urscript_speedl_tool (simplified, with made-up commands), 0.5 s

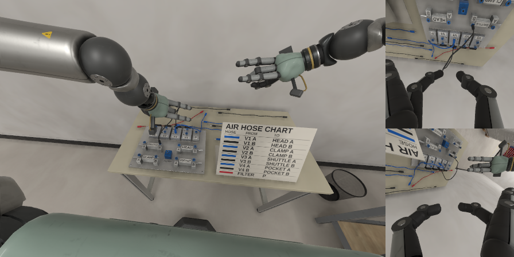R 196 239 410, -74 62 27, -67 -60 -45, 30, tips 0 -25 129, 23 100 131, 0 23 130, -23 103 129. L -115 359 388, 10 83 55, -99 5 10, 25, tips 0 22 145, 23 -102 129, 0 -20 147, -23 -102 129. Base. Head 6 49. Camera 1553, 0 76 65, 100 0 0

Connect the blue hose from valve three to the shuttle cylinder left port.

right: speedl(in_tool([0.003, 0.001, -0.003, 0.00, 0.00, 0.00]), a=5)
right: rq_move(194)
right: set_thumb([0.000, 0.000, 0.000])
right: set_index([0.000, 0.000, 0.000])
right: set_middle([0.000, 0.000, 0.000])
right: set_ring([0.000, 0.000, 0.000])
left: speedl(in_tool([0.003, -0.003, -0.005, -0.01, -0.01, 0.00]), a=5)
left: rq_move(205)
left: set_thumb([0.000, 0.000, 0.000])
left: set_index([0.000, 0.000, 0.000])
left: set_middle([0.000, 0.000, 0.000])
left: set_ring([0.000, 0.000, 0.000])
set_base([0.060, 0.024, 0.000])
set_head([0.00, 0.00])
